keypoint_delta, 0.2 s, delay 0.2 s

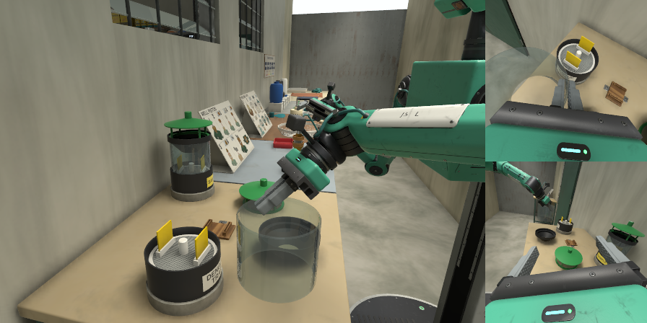R 262 178 1072, -52 7 -85, -79 -40 46, 110. L 38 253 492, -74 65 -14, -18 0 98, 7. Base. Camera 1290, 0 32 95, 100 1 0

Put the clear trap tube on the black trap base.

R500500500500500500501500500 L445423519500498512493498526 B500500500
